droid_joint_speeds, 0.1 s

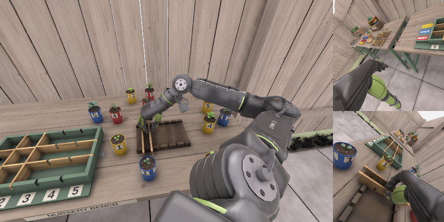R joints 119 110 -114 118 107 -61 -36, 339 -403 867, 9 6 -99, 75 65 11, 2, tips 15 43 123, 21 59 126, 5 62 124, -10 40 66, -22 39 60. L joints 117 72 -88 114 82 -86 46, 449 329 1039, 1 -1 -100, -100 -9 -1, 96, tips 15 12 123, 21 -106 124, 4 -106 125, -13 -107 122, -28 -104 102. Torso joints 305. Base. Head -59 38. Camera 64 -73 1287, 41 -68 -61, -85 -52 0

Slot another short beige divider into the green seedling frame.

[0.02, -0.01, 0.22, 0.02, 0.06, -0.19, 0.10, 1.00, 0.000, 0.000, 0.000, 0.000, 0.000, 0.000, 0.000, 0.000, 0.000, 0.000, 0.000, 0.000, 0.000, 0.000, 0.000, 0.00, 0.01, 0.00, 0.01, 0.00, 0.00, 0.00, 0.00, 0.000, 0.000, 0.000, 0.000, 0.000, 0.000, 0.000, 0.000, 0.000, 0.000, 0.000, 0.000, 0.000, 0.000, 0.000, 0.000, 0.000, 0.000, 0.00, 0.00, 0.00]
